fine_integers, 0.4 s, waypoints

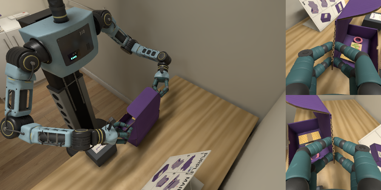R 496 -148 168, 40 79 -47, 90 -42 5, 0, tips 19 -8 129, 19 5 129, -19 7 130, -19 -6 129. L 508 141 169, 33 -83 -45, -94 -34 -6, 0, tips 19 7 130, 19 -5 130, -19 -7 131, -19 6 130. Base. Camera 794 -514 865, -37 61 -70, 86 52 0
49610,-14845,16846,-19395,-12775,-12144,0,1882,-762,12880,1857,523,12879,-1857,694,12971,-1857,-613,12939,50777,14115,16947,18478,-13458,11814,0,1859,700,12984,1857,-548,13042,-1857,-729,13061,-1857,570,13042,0,0,0

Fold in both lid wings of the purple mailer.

48319,-13986,16527,-22366,-10261,-11593,0,1880,629,12187,1857,-1865,11343,-1857,-2012,11158,-1857,1998,11244,49343,13307,16625,21808,-10901,11258,0,1859,-1100,12084,1857,2217,11074,-1857,2156,11143,-1857,-2191,11162,4,-4,3
